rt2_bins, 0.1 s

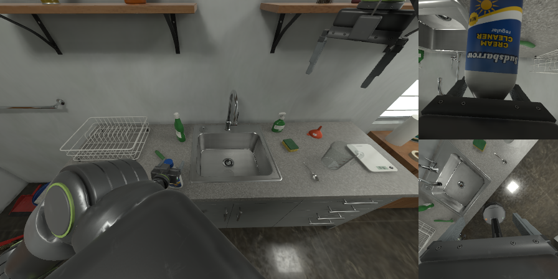R 597 84 1514, 0 0 -100, 0 -100 0, 110. L 294 480 1069, 76 55 -34, -58 81 0, 84. Camera 113 60 1652, 51 49 -71, 69 -72 0

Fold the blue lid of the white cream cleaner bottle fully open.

0 128 128 128 128 128 128 0 128 128 128 128 128 128 140
